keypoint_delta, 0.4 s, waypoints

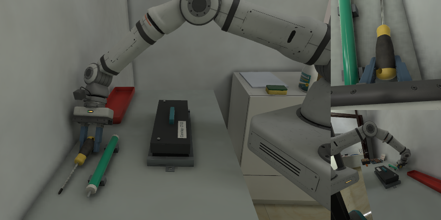R -237 405 604, -9 82 -57, -99 0 16, 33. Base. Camera 422, -1 43 90, 100 2 0

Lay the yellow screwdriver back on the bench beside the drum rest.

R500500500514499498488500502
